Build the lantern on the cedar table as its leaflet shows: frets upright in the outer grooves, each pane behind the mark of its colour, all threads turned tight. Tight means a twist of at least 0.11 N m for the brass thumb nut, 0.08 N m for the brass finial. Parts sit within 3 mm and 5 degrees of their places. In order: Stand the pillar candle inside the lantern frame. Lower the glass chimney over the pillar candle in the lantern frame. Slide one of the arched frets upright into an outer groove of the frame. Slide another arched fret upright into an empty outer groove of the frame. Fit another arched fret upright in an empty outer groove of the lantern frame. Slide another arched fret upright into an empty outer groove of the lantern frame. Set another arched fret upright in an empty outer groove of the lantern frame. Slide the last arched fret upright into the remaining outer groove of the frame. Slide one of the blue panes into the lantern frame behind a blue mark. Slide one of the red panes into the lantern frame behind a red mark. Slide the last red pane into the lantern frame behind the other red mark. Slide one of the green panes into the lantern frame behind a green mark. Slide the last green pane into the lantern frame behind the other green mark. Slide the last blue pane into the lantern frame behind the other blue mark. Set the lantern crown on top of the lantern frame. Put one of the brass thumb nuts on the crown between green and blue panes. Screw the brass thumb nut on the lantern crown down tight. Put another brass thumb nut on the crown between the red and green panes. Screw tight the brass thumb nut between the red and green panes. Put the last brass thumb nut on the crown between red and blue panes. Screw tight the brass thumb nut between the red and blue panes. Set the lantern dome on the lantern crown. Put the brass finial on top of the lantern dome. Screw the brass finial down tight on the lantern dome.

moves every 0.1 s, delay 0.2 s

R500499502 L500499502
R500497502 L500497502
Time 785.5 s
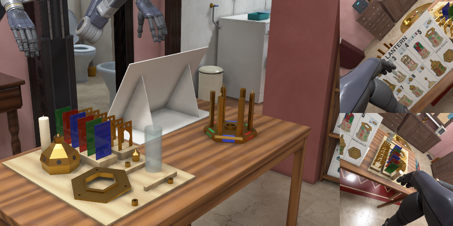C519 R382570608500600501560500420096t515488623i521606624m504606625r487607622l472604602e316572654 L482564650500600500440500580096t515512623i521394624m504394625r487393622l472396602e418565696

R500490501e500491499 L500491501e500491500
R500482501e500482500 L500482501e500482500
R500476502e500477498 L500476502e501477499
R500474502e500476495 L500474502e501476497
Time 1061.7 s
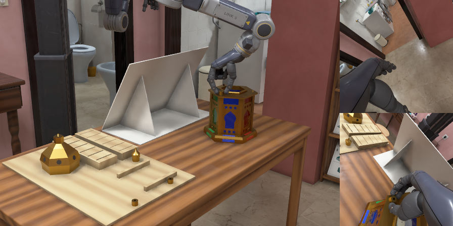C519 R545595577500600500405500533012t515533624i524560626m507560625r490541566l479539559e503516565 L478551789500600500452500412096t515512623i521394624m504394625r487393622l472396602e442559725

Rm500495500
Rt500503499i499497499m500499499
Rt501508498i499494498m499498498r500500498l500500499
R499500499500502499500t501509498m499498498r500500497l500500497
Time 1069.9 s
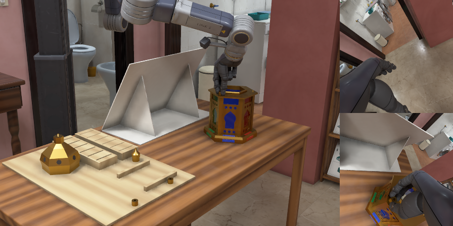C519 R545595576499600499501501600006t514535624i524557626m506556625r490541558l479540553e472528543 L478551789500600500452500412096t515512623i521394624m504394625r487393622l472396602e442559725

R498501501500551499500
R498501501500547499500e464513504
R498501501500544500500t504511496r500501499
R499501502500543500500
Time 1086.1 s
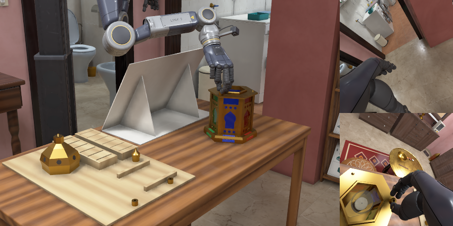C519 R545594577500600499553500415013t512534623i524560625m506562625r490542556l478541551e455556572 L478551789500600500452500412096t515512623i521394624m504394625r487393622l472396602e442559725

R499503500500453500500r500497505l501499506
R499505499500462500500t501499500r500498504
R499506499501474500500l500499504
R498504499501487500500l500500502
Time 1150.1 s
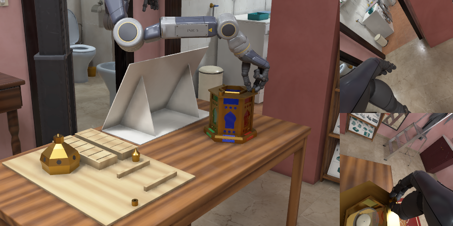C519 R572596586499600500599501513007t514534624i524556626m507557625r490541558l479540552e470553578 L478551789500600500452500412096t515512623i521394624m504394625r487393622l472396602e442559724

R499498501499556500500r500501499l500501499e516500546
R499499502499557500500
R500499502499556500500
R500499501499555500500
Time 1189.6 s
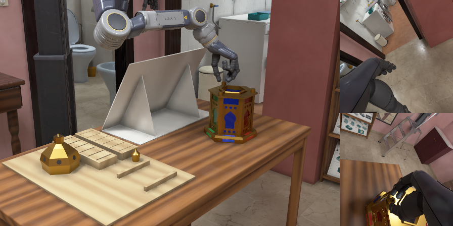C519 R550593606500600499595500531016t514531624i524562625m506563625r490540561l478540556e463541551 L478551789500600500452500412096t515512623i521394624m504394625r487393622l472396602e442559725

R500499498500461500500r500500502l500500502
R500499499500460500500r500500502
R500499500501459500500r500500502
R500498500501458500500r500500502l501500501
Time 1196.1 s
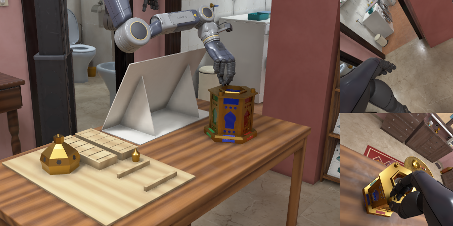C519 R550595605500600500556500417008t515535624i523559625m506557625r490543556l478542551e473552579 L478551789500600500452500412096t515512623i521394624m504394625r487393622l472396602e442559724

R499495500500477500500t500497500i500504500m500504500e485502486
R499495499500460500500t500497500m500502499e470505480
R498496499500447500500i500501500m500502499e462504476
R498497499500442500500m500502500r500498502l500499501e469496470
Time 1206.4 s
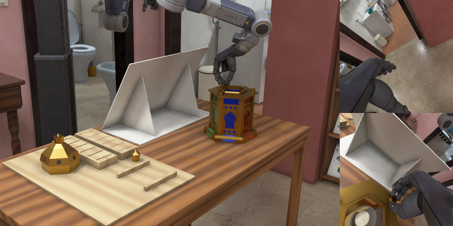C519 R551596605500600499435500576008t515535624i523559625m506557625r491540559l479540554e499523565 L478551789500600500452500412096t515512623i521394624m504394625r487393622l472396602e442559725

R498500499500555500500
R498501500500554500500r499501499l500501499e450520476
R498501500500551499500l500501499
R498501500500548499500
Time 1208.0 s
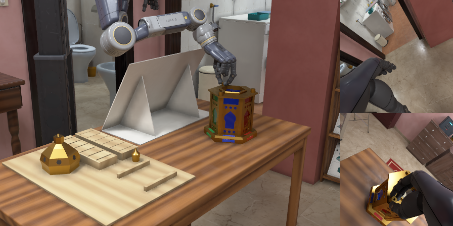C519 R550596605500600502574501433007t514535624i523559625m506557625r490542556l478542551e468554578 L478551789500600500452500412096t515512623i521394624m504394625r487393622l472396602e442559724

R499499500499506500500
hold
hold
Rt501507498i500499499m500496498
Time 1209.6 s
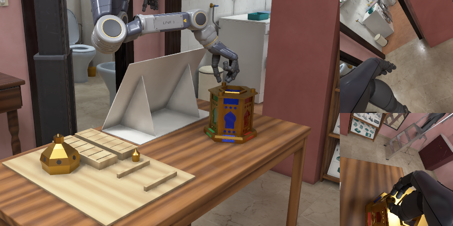C519 R550593605500600500591500541016t515531624i524562625m506562625r490540561l479539556e461543553 L478551789500600500452500412096t515512623i521394624m504394625r487393622l472396602e442559725

R499499499501453500500
R499499500501452500500r500500502l500500502
R500498501501449500500r500499501
R500498500501445501500r500499501
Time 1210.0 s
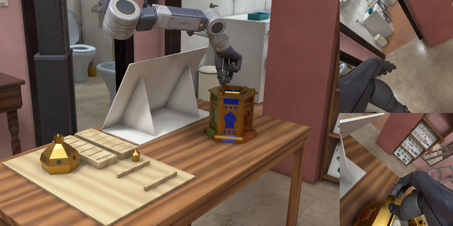C519 R550594605500600499544501590016t515531624i524563626m506562625r490541565l478539557e474533548 L478551789500600500452500412096t515512623i521394624m504394625r487393622l472396602e442559725

R500498500501442501500l501500501
R500499501500441500500e555473541
R500500501500441500500
R500500500500442500500
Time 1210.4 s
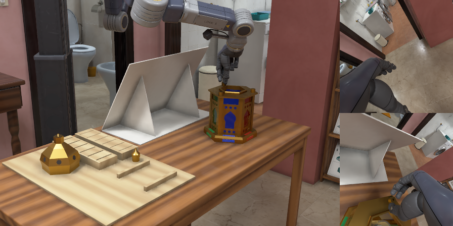C519 R550593605500600500463500593016t515531624i524563626m506562625r490540566l479539559e496524561 L478551789500600500452500412096t515512623i521394624m504394625r487393622l472396602e442559725

R498502501500449500500
R498504500499461500500
R498504498499476500500
R498502498499490500500
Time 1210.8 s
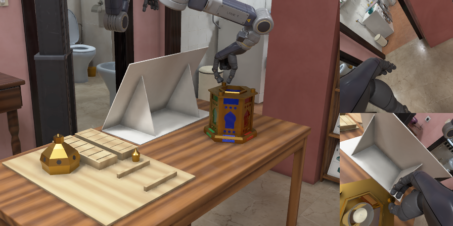C519 R551594606500600501408499539016t515531624i524563626m506562625r490540566l479539559e509517583 L478551789500600500452500412096t515512623i521394624m504394625r487393622l472396602e442559725

hold
hold
R499499499
hold
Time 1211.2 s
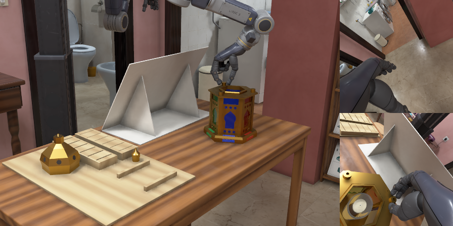C519 R551595605500600500403500525016t515531624i524563626m506562625r490540566l479539559e510517586 L478551789500600500452500412096t515512623i521394624m504394625r487393622l472396602e442559725

hold
Rt500504501i500494500m500496501
hold
Rt500504500i500494500m500495500
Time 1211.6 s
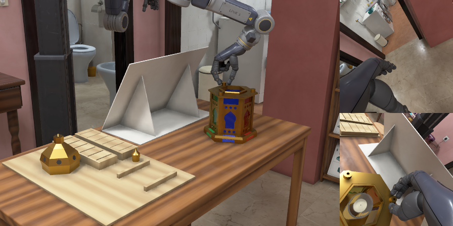C519 R551595605500600500403500525016t515531624i524563626m506562625r490540566l479539559e510517586 L478551789500600500452500412096t515512623i521394624m504394625r487393622l472396602e442559725

Rt500506499i500499499m500494499
Rt500503499i499497499m500498499
Rt500507498i499495498m500497498r500500499l500500499
Rt501510497i499493498m500496498r500500497l500500497
hold
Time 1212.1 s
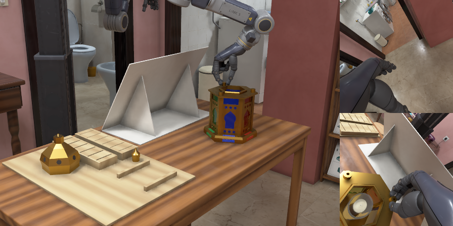C519 R551595605500600500403500525008t515535625i524559626m506558626r490540566l479539559e510517586 L478551789500600500452500412096t515512623i521394624m504394625r487393622l472396602e442559725

R498500499500508500500r500500497
R498500499500523500500r500500497l501501498e493502480
R497500499500537499500i498495499l501501498
R497500499501548499500m499496498r500500497l501501498
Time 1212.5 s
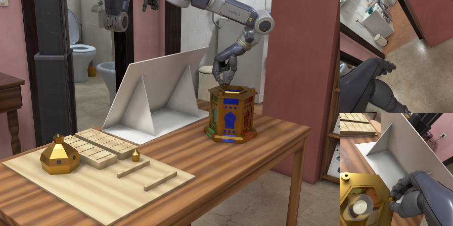C519 R551595605500600500408500540007t515535625i525557625m507558626r490540562l479539556e509517582 L478551790500600500452500412096t515512623i521394624m504394625r487393622l472396602e442559725

R498500499501553500500t502511497m499496498r500500497l500500498e465518449
R498500499501555500500t502512496i499494498m499495498l500500498
R498501500500555500500t502513496r500501497l500500498
R498501500500555500500l500501498e448523467
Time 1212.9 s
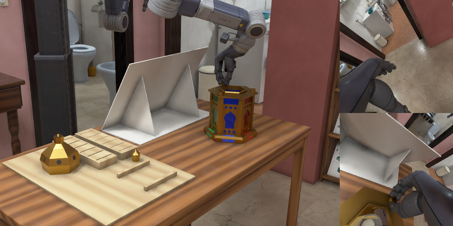C519 R551595605500600500461500592007t515536625i524557626m506558625r490540559l479540553e495525560 L478551789500600500452500412096t515512623i521394624m504394625r487393622l472396602e442559725

R498501500500554499500
R498501500500551499500r500501499e455517483
R498501500500548499500
R498501501500545499500
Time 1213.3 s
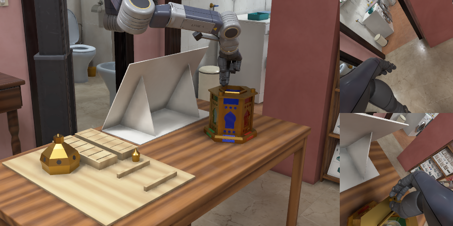C519 R550595605499600499539501592006t515536624i524557626m506558625r490541557l479541551e474534549 L478551789500600500452500412096t515512623i521394624m504394625r487393622l472396602e442559725

R498501501500543500500r499501499l500501499
R498501501500543500500
R499500502500544499500
R500500501499546499500
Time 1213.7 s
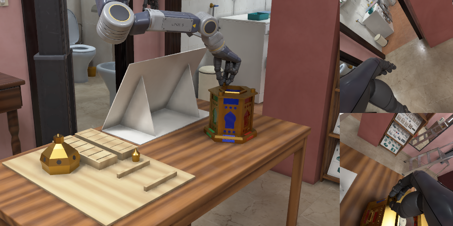C519 R550595605499600500588500548006t514536624i524557626m506558625r490542556l478542551e461542551 L478551789500600500452500412096t515512623i521394624m504394625r487393622l472396602e442559725

R500500501499551500500
R500500501499554500500e507520544
R500500500499555500500
R500500500499553500500e536499524
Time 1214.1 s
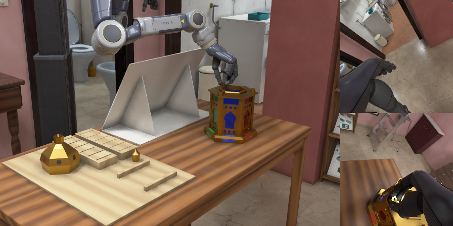C519 R550595605499600501597501476006t514536624i524557626m506558625r490542556l478542550e458554570 L478551789500600500452500412096t515512623i521394624m504394625r487393622l472396602e442559725

R500500500499547500500
R500499500498536500500
R500499500498519500500
R499499500499506500500t504512496r500501500
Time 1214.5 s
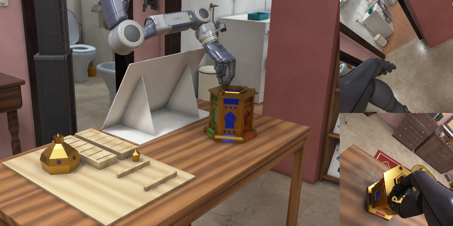C519 R550596605500600501560501420006t514536624i524557626m506558625r490542556l478542550e471553579 L478551789500600500452500412096t515512623i521394624m504394625r487393622l472396602e442559725

hold
hold
Rt502508497i499496498m500496498
R500499499500497500500t500502500i500499500m500499500
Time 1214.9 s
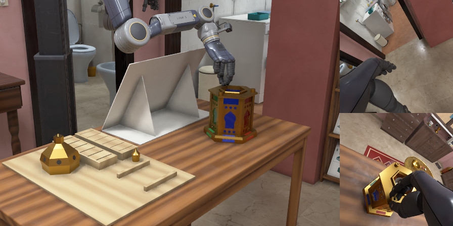C519 R550596605500600500556500417006t515536624i524557626m506558625r490543556l478542550e473553580 L478551789500600500452500412096t515512623i521394624m504394625r487393622l472396602e442559725

R500497499500491500500t499499500i500501500m500501500
R499494500500482500500t500498500i500502500m500503500e488501490
R499494499500465500500t500497500i500504500m500504500e474504483
R498496499500450500500t500496500i500505500m500504500e463505479
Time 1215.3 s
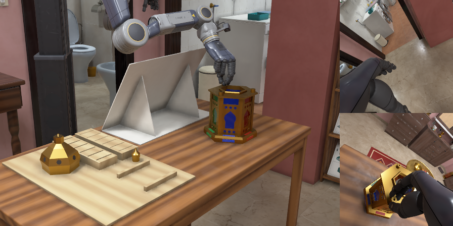C519 R551594606500600500567500426009t515534625i524558626m506559626r490543556l478542550e470553578 L478551789500600500452500412096t515512623i521394624m504394625r487393622l472396602e442559725

R497498499500443500500t500497500i500505500r500499502l500499501e465501475
R498499499500442500500i499502500r500498503l500499503
R499499498500446499500r500498507l501498506e495479458
R499500498501451500500r500500504l501499504
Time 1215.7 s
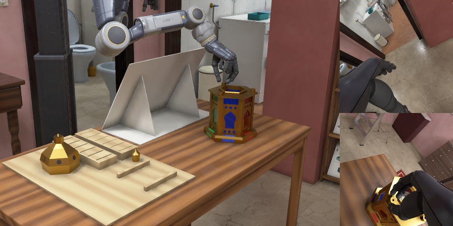C519 R550593606499600500600501497017t515531625i524563626m506563626r490542558l478541552e457553566 L478551789500600500452500412096t515512623i521394624m504394625r487393622l472396602e442559725

R499501498501453501500r500500503
R499500498501454501500r500500502l500500502
R499499498501455500500
R500499499501455500500r500500502
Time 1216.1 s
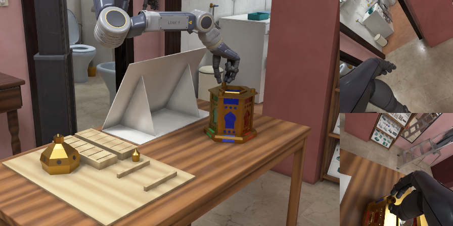C519 R550594605499600499577501563017t515531625i524563626m506563626r490541562l478540556e464539549 L478551789500600500452500412096t515512623i521394624m504394625r487393622l472396602e442559724

R500498500501454500500r500500502l500500502
R500498501501451500500
R500499501500446500500
R500499501500442500500r500499501l501499501
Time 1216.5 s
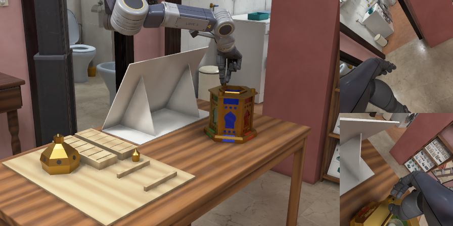C519 R550594605500600500519500598017t515531625i524563626m506563626r490541565l478540559e479531550 L478551789500600500452500412096t515512623i521394624m504394625r487393622l472396602e442559724

R500499501500441500500
R500499500500441500500e551474549
R499500500500441500500
R499502500500448500500
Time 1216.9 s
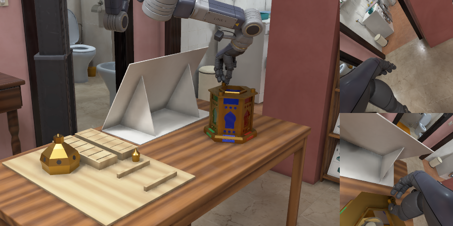C519 R551594605500600500437500577017t515531625i524563626m506563626r490540566l479539560e501521566 L478551789500600500452500412096t515512623i521394624m504394625r487393622l472396602e442559724

R498504500499460500500
R498504499499475500500
R499502498499489500500
R499500498499497500500
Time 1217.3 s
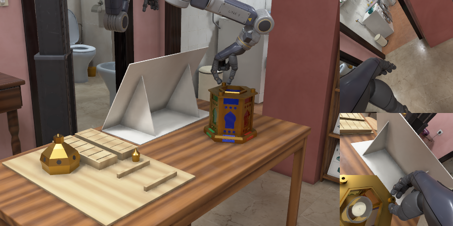C519 R551595606500600501404500528017t515531625i524563626m506563626r490540566l479539560e510517584 L478551790500600500452500412096t515512623i521394624m504394625r487393622l472396602e442559725

hold
R498500499
Rt500506500i500494500m501494500
hold
Ri500493500m500494500
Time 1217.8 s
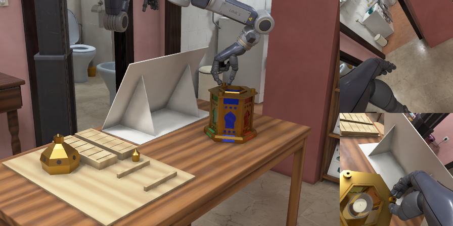C519 R551596605500600500403500525017t515531625i524563626m506563626r490540566l479539560e510517586 L478551789500600500452500412096t515512623i521394624m504394625r487393622l472396602e442559725

Rt500501499i500498499m500493499
Rt500504499i499496499m500497499
Rt501509497i499495498m500496498r500500498l500500499
Rt501511497i499494498r500500497l500500497
Rt501510497l501500497
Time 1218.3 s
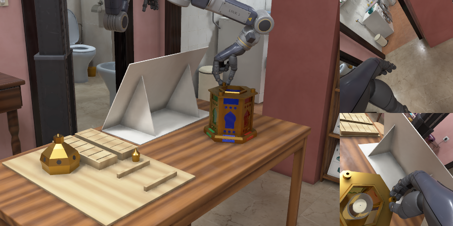C519 R551596605500600500403500525008t515534625i524558626m507557626r490540566l479539559e510517586 L478551789500600500452500412096t515512623i521394624m504394625r487393622l472396602e442559725

R498499499500507500500r500500497
R498500499500522500500m500496497r500500497l501501497
R498500499500536500500e486506465
R497500498500547499500r500500497
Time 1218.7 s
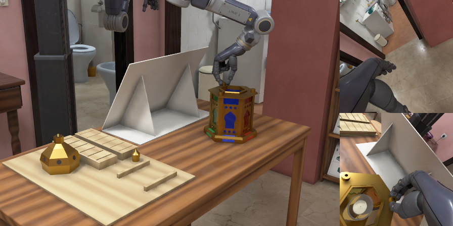C519 R551596605500600500408500539007t514535624i524558626m507557626r490540562l479539556e509518582 L478551790500600500452500412096t515512623i521394624m504394625r487393622l472396602e442559725

R497500498500553499500r500501497l500500498
R497500499501555500500t503511497m499495498l500500498e458521452
R498500499501555500500t503512496i499494498r500501498
R497500499500555500500m499494498r500501498l500501499
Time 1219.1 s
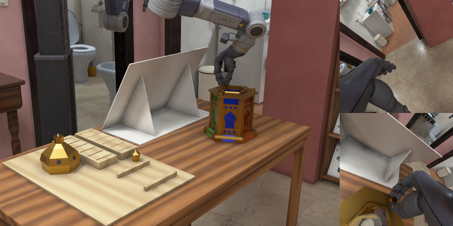C519 R551596605500600499460501592007t514535624i524557626m507558625r490541559l479540553e495525560 L478551789500600500452500412096t515512623i521394624m504394625r487393622l472396602e442559725

R497500500500554500500t503512496l500501499e450520475
R498501500500551499500i498494498r499501499
R498501500500548499500t503511497m500493497r499501499l500501499
R498500501500545499500
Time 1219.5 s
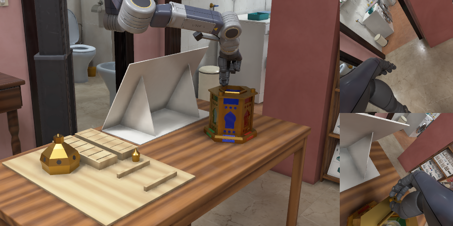C519 R550596605499600499538501593006t514536624i524557626m506558625r490541557l479541552e474533549 L478551789500600500452500412096t515512623i521394624m504394625r487393622l472396602e442558724

R498500501500543500500
R498501501500542500500
R498500501500544499500
R499500501499546499500
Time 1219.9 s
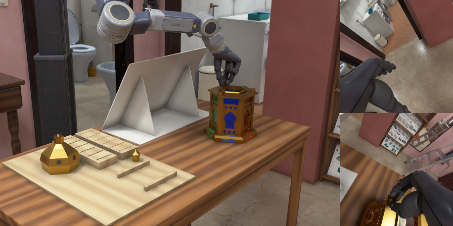C519 R550596605499600501587500550006t515536624i524557626m506557625r490542556l478542551e462541551 L478551789500600500452500412096t515512623i521394624m504394625r487393622l472396602e442559724

R499500501499550500500e494530546
R499499501499554500500
R500500501499555500500e523510535
R500500500499554500500
